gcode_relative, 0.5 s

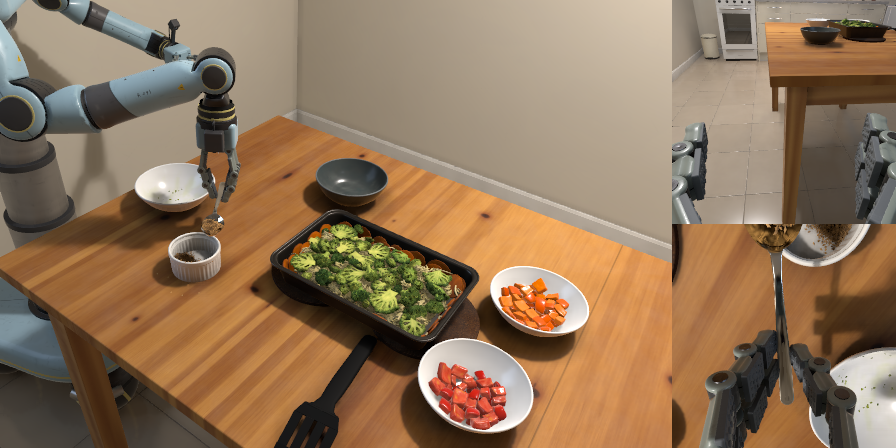R 465 -374 829, -3 -10 -99, -99 15 2, 11. L 423 337 794, 63 -77 -7, -77 -63 -2, 104. Camera 495 -1278 1418, 17 79 -59, 98 -17 6

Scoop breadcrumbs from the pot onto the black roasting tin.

T1 G91 G1 X66.8 Y-4.5 Z61.5 A0.9 B0.3 C5.0 S7.7
